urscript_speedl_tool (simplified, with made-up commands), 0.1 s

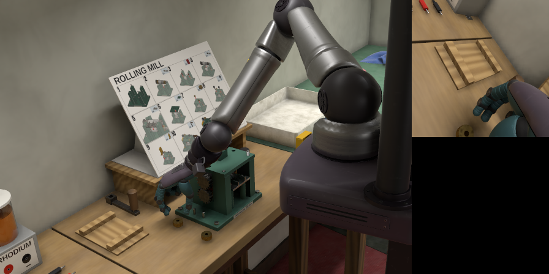R -124 747 1171, 0 100 1, -99 0 16, 36, tips 15 21 124, 24 72 125, 7 72 125, -10 40 66, -21 39 60. Camera 798, -3 42 91, 100 6 0

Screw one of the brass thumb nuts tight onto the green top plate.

speedl(in_tool([0.000, 0.004, 0.073, 0.01, 0.04, 0.00]), a=5)
rq_move(160)
set_thumb([0.000, 0.000, 0.000])
set_index([0.000, 0.000, 0.000])
set_middle([0.000, 0.000, 0.000])
set_ring([0.000, 0.000, 0.000])
set_little([0.000, 0.000, 0.000])
